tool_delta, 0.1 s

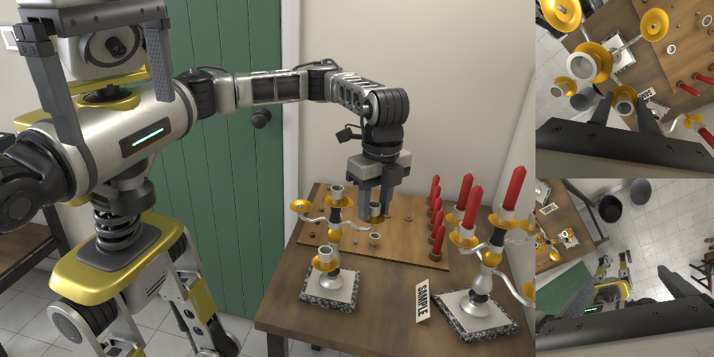R -143 116 349, 0 100 0, -46 0 -89, 110. L 190 426 609, 0 100 0, 90 0 44, 40. Base. Camera 648, -2 50 87, 100 3 0

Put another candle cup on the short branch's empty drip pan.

R500500500 L500500489 B500500500
